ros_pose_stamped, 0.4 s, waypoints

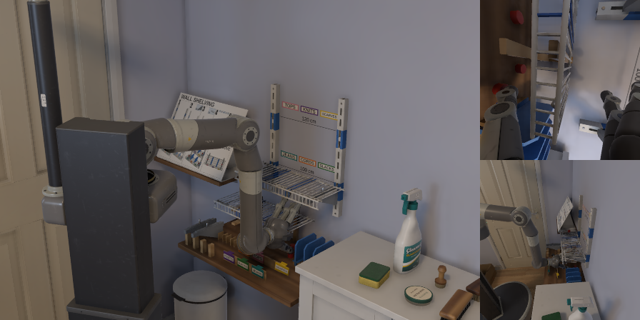R 657 -355 124, 92 -34 -20, 19 -7 98, 152, tips 0 -93 176, 30 125 157, 0 91 178, -30 123 159. Base. Camera -1366 -697 1131, 91 25 -34, 26 -97 0
pose: {position: {x: 0.6567, y: -0.3548, z: 0.1242}, orientation: {x: 0.637, y: 0.441, z: 0.360, w: 0.520}}
gripper: {position: 0.1523}
thumb: {thumb_x: 0.0000, thumb_y: -0.0930, thumb_z: 0.1760}
index: {index_x: 0.0303, index_y: 0.1248, index_z: 0.1568}
middle: {middle_x: 0.0000, middle_y: 0.0906, middle_z: 0.1782}
ring: {ring_x: -0.0303, ring_y: 0.1225, ring_z: 0.1590}
base: {forward: 0.0000, left: 0.0000, turn_left: 0.000}

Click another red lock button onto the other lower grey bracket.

pose: {position: {x: 0.6567, y: -0.3548, z: 0.1162}, orientation: {x: 0.643, y: 0.443, z: 0.355, w: 0.514}}
index: {index_x: 0.0303, index_y: 0.1255, index_z: 0.1565}
middle: {middle_x: 0.0000, middle_y: 0.0904, middle_z: 0.1784}
ring: {ring_x: -0.0303, ring_y: 0.1253, ring_z: 0.1562}
